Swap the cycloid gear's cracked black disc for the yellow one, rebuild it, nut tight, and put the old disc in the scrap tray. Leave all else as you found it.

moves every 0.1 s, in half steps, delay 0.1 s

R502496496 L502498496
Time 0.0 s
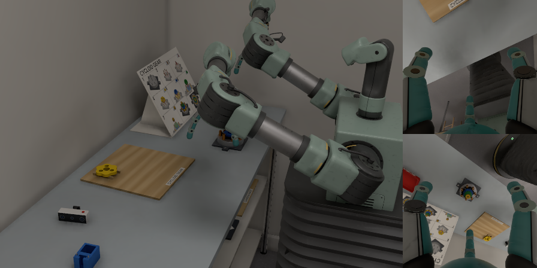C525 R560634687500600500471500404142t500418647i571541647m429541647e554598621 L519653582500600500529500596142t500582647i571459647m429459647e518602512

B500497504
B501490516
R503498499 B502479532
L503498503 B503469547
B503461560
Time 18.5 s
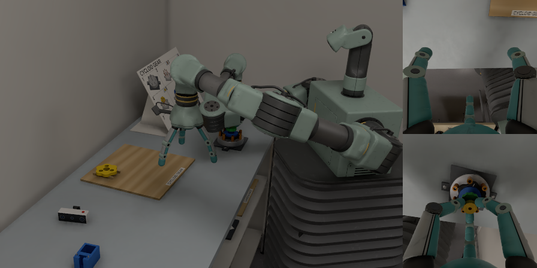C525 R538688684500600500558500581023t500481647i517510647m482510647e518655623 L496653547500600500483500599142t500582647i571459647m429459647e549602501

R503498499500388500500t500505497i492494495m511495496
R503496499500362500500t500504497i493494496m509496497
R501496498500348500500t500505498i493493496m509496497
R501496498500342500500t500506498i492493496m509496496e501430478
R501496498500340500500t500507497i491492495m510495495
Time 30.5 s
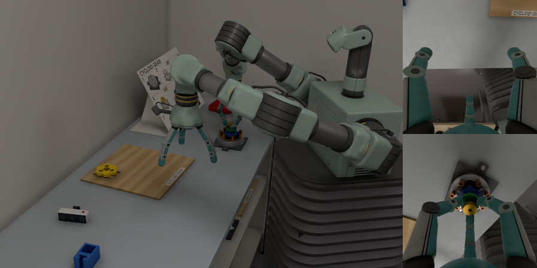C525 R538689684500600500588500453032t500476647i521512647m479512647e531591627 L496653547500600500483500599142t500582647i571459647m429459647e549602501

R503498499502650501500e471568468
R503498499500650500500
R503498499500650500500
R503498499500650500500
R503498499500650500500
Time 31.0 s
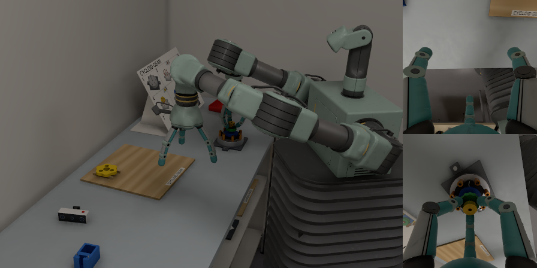C525 R538689684500600500510500401033t500476647i521512647m479513647e525604621 L496653547500600500483500599142t500582647i571459647m429459647e549602501

R503498499500650500500
R503498499500650500500e480572485
R502498501500650500500
R502498501500650500500
R502498501500650500500
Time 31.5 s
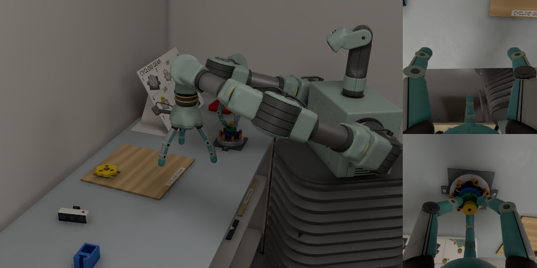C525 R538689684500600500423500436033t500476647i521512647m479513647e521617618 L496653547500600500483500599142t500582647i571459647m429459647e549602501

R503498499500652500500e488572497
R503498499500652500500
R503498499502652501500
R503498499502650501500
R502498501502650501500e495570502
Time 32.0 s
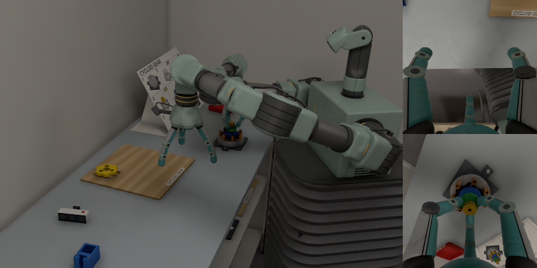C525 R538689684500600500402500519033t500476647i521512647m479513647e519630618 L496653547500600500483500599142t500582647i571459647m429459647e549602501

R502498501499650502500
R502496501499650502500
R502496501499650502500
R503498499500650500500
R503498499500648500500
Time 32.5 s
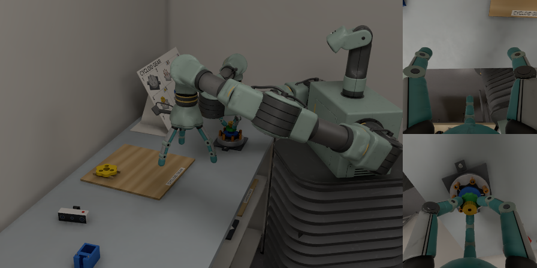C525 R538689684500600500470500595033t500476647i521512647m479513647e518643620 L496653547500600500483500599142t500582647i571459647m429459647e549602501

R503498499500642500500
R502498501500628500500
R502498501500590500500
R502498501500552500500
hold
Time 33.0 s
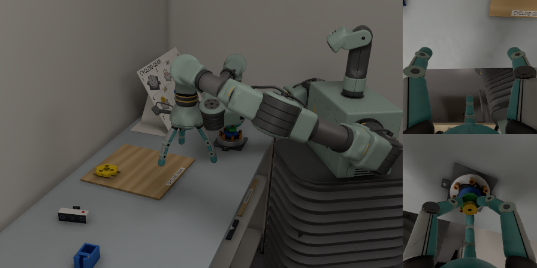C525 R538689684500600500555500584033t500476647i521512647m479513647e518654623 L496653547500600500483500599142t500582647i571459647m429459647e549602501

hold
hold
hold
Rt500505500i496498500m504497500
R503496499500498500500t500506500m505497500
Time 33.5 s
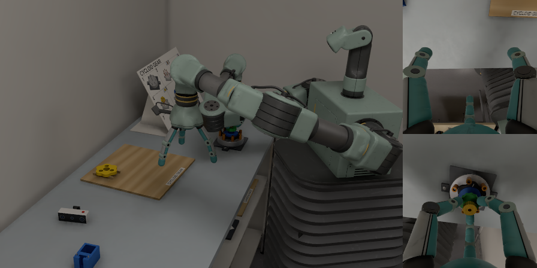C525 R538689684500600500563500578032t500476647i521512647m479512647e518655623 L496653547500600500483500599142t500582647i571459647m429459647e549602501

R503496499500496500500t500506500i495498500m505497500
R503496499500492500500t500506500i495498500m505497500
R503498499502480501500t500501499i495498500m501499499
R503498499500460500500t500504498i497498498m505497497
R503498499499424502500t500507497i493495496m509494495e498470480
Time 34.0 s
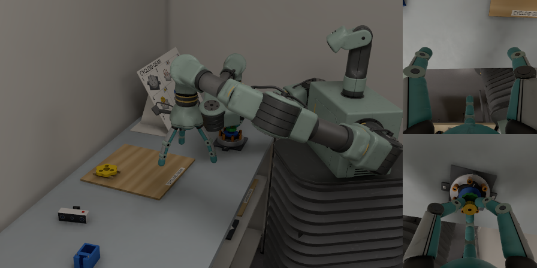C525 R538689684500600500558500581023t500481647i517510648m483510648e518655623 L496653547500600500483500599142t500582647i571459647m429459647e549602501

R503498499499388502500t500508497m510495496
R503496499499362502500i493495496
R503496499500348500500
R503496499500342500500i493494496m509495496
R502496501502340501500t500508496i492493495m510494495e503434477
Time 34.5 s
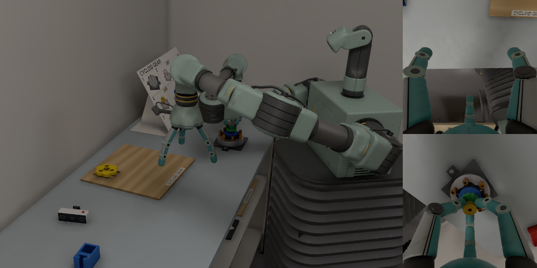C525 R538689684500600499497501600021t500482647i516510646m484510647e517646621 L496653547500600500483500599142t500582647i571459647m429459647e549602501

R502496501502340501500t500509496i491493495m511493494
R502496501502340501500i490493495m512493494
R503496499500340500500t500510496i490493495e509428489
R503496499500340500500
R503496499500340500500
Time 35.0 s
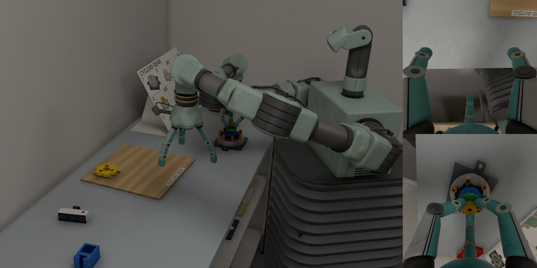C525 R538689684500600500408500538021t500482647i516510646m484510647e518633618 L496653547500600500483500599142t500582647i571459647m429459647e549602501

R501496498500340500500e515426496
R501496498500340500500
R500496500500340500500
R502496501500340500500
R503496499500340500500e521428507
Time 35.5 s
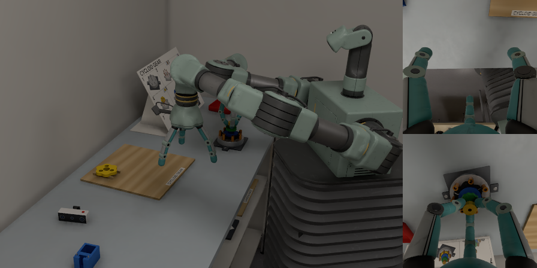C525 R538689684500600500420500440021t500482647i516510646m485510647e521618618 L496653547500600500483500599142t500582647i571459647m429459647e549602501

R503496499500340500500
R503496499500340500500
R503496499499340502500
R503496499499340502500i490492495e530428522
R503496499499340502500
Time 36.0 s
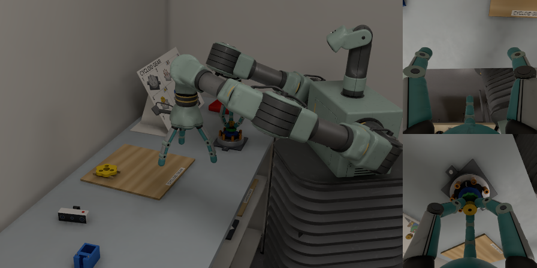C525 R538689684500600500512500401021t500482647i516510646m485510647e525605621 L496653547500600500483500599142t500582647i571459647m429459647e549602501

R503496499500340500500
R502496501502340501500
R502496501502340501500e537432536
R502496501500348500500
R502496501500364500500
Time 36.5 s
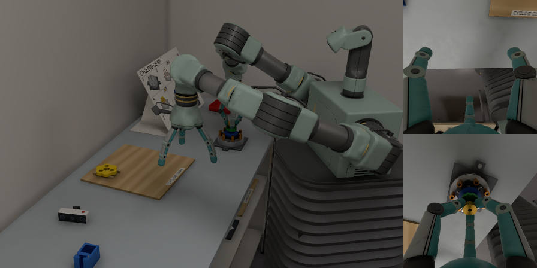C525 R538689684500600500592500460021t500482647i516509646m484510647e531591627 L496653547500600500483500599142t500582647i571459647m429459647e549602501

R500496500500404500500
R501496498500444500500
hold
hold
hold
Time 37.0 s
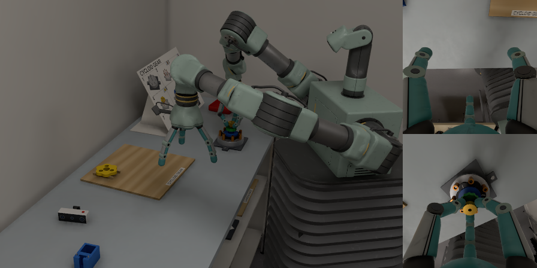C525 R538689684500600500599500511021t500482647i516510646m484510647e536583632 L496653547500600500483500599142t500582647i571459647m429459647e549602501

Ri491491494m511492494
Rt500507497i493493496m508494496
Rt500502499i497498499m503498499
R502496501499504502500t500499500i500501500m499500500
R502498501499512502500t500498500i502501500m498501500
R503498499500526500500t500497500i503501500m497501500
R503498499500562500500t500496500i504502500m497502500
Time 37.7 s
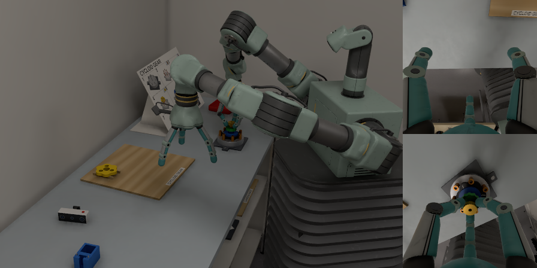C525 R538689684500600500600500508025t500480647i518511647m482511647e536583632 L496653547500600500483500599142t500582647i571459647m429459647e549602501

R503498499500598500500t500495500m496502499
R503498499502628501500t500497500i502501500m498501500
R503498499500644500500m499500500e462568457
R503498499500650500500
R503498499500652500500
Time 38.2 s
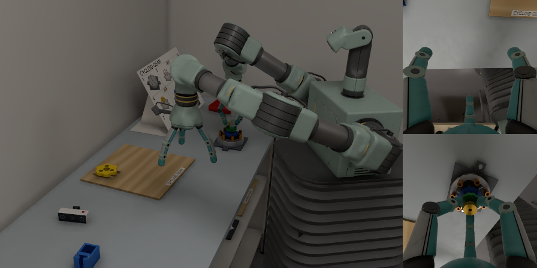C525 R538689684500600500583500444033t500476647i521512647m479513647e531591626 L496653547500600500483500599142t500582647i571459647m429459647e549602501

R503498499500652500500e468572469
R503498499500652500500
R503498499500652500500
R503498499500652500500
R503498499500652500500e476572479
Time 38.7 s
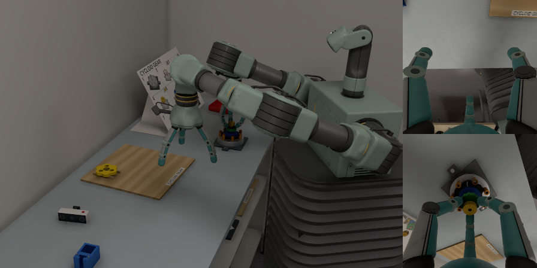C525 R538689684500600500498500400033t500476647i521512647m479513647e525604621 L496653547500600500483500599142t500582647i571459647m429459647e549602501

R502498501500652500500
R502496501500652500500
R502498501500652500500
R503498499500652500500e484574491
R503498499500652500500
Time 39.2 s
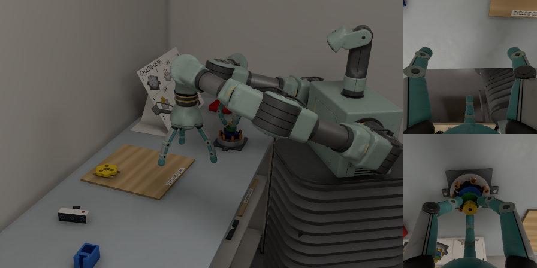C525 R538689684500600500415500447033t500476647i521512647m479513647e521617618 L496653547500600500483500599142t500582647i571459647m429459647e549602501

R503498499500654500500
R503498499500654500500
R503498499500652500500e491572500
R502498501500652500500
R502498501500652500500
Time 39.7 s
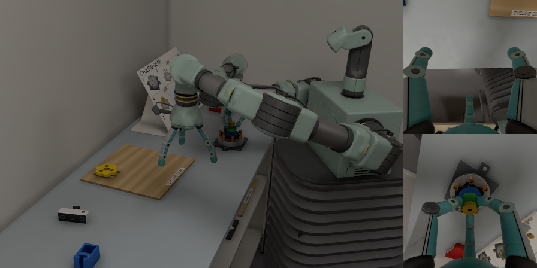C525 R538689684500600500409500542033t500476647i521512647m479513647e519631618 L496653547500600500483500599142t500582647i571459647m429459647e549602501

R502498501502652501500
R503498499502652501500
R503498499502652501500e501568513
R503496499499644502500
R502496501499628502500
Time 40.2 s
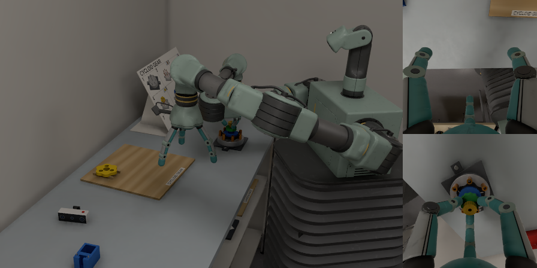C525 R538689684500600500486500599033t500476647i521512647m479513647e518644620 L496653547500600500483500599142t500582647i571459647m429459647e549602501

R502496501500592500500
R502498501500554500500
hold
R503498499
hold
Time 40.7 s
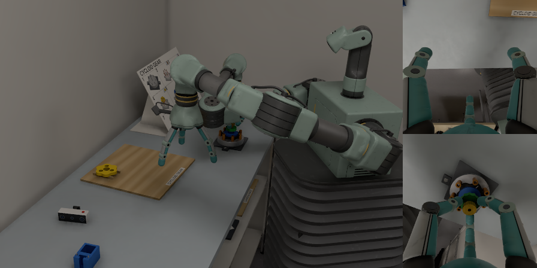C525 R538689684500600500534500594033t500476647i521512647m479513647e518651622 L496653547500600500483500599142t500582647i571459647m429459647e549603501

hold
R503498499500498500500t500505500i496498500m505497500
R503498499500496500500t500506500i495497500
Rt500506500i495497500m505497500
R503496499500492500500t500501499i495497499m506496499
R503496499500482500500i495497499m501499499
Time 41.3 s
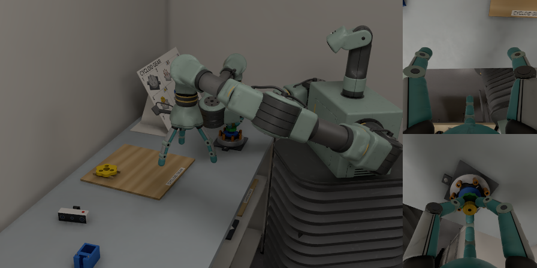C525 R538689684500600500534500594024t500480647i517510647m483510647e518651622 L496653547500600500483500599142t500582647i571459647m429459647e549603501

R502498501500464500500t500505498i496498498m504497498
R503498499500428500500t500509497i493496496m508495495
R503496499499394502500t500511497i491494495m512494495
R503496499499370502500t500508497i493494496m510496495e501442478
R502496501499358502500m510496496
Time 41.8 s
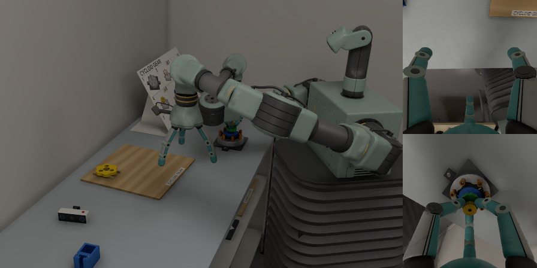C525 R538689684500600500512500599021t500481647i515510646m483508647e518648621 L496653547500600500483500599142t500582647i571459647m429459647e549603501

R502496501502352501500i492493496m511496495
R502496501502350501500t500509496i491492495
R500496500502350501500t500510496i490492495m513495494
R500496500500350500500i490492494e509430489
R500496500500350500500
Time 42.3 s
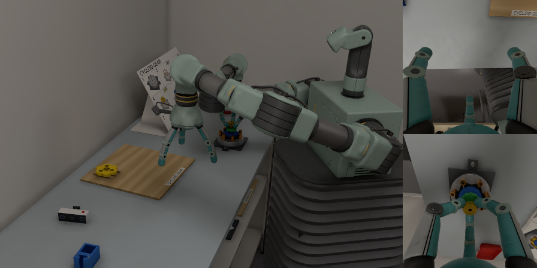C525 R538689684500600500422500562021t500482647i516510647m484509647e518635618 L496653547500600500483500599142t500582647i571459647m429459647e549602501

R500496500500350500500
R501496498500348500500
R501496498500348500500
R501496498500348500500e517430501
R503496499499350502500
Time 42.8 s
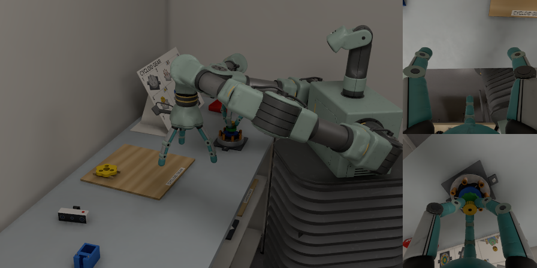C525 R538689684500600500402500479021t500481647i516509646m484509647e520622618 L496653547500600500483500599142t500582647i571459647m429459647e549602501

R503496499499350502500
R503496499499350502500
R503496499500350500500
R503496499500350500500e525434513
R503496499500350500500
